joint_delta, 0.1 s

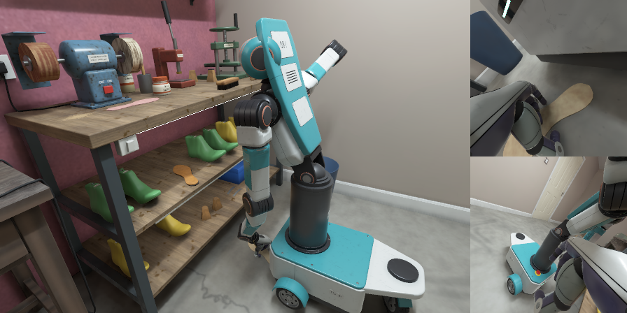R joints 56 124 -75 130 135 -79 -131, 171 -381 572, -28 14 -95, -48 84 26, 38, tips 15 8 115, 15 86 116, 7 37 87, -9 31 78, -18 32 70. L joints 22 -1 -33 39 54 -43 -124, 219 -13 2, -1 0 -100, 39 92 0, 32, tips 15 -12 110, 15 -83 111, 7 -37 86, -8 -31 78, -18 -32 70. Torso joints 25. Camera -234 876 1021, 51 -76 -41, -84 -54 -6

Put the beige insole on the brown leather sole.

R500501500500500500500500t500501500i499500500m500500500r500500500l500500501 L501500499504497499506500t499500500i499500501m500500500r500500500l500500500
